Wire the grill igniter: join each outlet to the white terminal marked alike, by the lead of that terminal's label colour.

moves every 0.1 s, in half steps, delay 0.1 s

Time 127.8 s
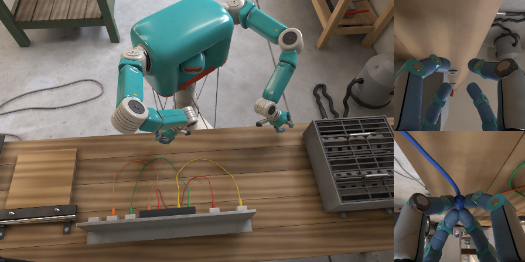C560 R464776399436577496451455425007t500486621i515500622m500506618r493500618e453687372 L614778417564577508438545564032t500523623i523500623m500477623r477500623e606703471

hold
hold
hold
hold
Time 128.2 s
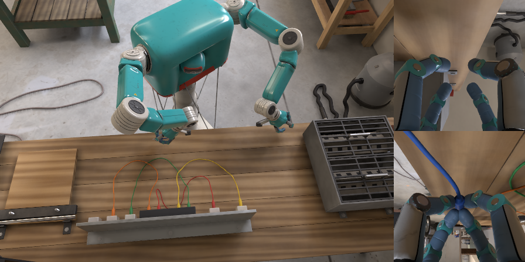C560 R464776399436577495451455426007t500486621i515500622m500506618r493500618e453687372 L614778417564577508438545564032t500523623i523500623m500477623r477500623e606703471

Ri486499493
Ri486499493
Ri486499493
Ri486499492
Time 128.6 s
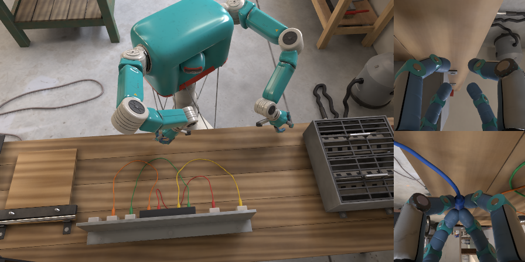C560 R464776399436577495451455426007t500486621i515500622m500506618r493500618e453687372 L614778417564577508438545564032t500523623i523500623m500477623r477500623e606703471

Ri486499492
Ri486499492
Ri486499493
Ri486498493
